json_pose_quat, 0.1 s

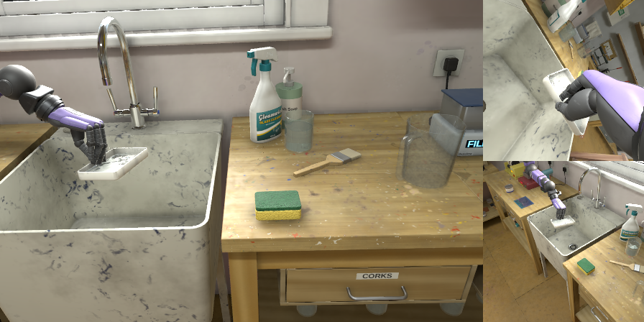R 486 -48 80, 16 -25 -95, 98 15 13, 0, tips 19 46 122, 23 59 122, 5 52 125, -12 48 117, -27 49 106. Base. Camera 850 -842 488, -2 88 -47, 100 0 -4
{"arm": {"position": [0.486, -0.048, 0.080], "rotation": [0.146, 0.649, 0.746, -0.042], "gripper": 0.000, "thumb": [0.019, 0.046, 0.122], "index": [0.023, 0.059, 0.122], "middle": [0.005, 0.052, 0.125], "ring": [-0.012, 0.048, 0.117], "little": [-0.027, 0.049, 0.106]}, "base": [0.000, 0.000, 0.000]}

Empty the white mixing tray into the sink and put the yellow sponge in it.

{"arm": {"position": [0.481, -0.049, 0.080], "rotation": [0.190, 0.595, 0.777, -0.078], "thumb": [0.023, 0.084, 0.095], "index": [0.019, 0.035, 0.113], "middle": [0.005, 0.034, 0.115], "ring": [-0.012, 0.046, 0.117]}}
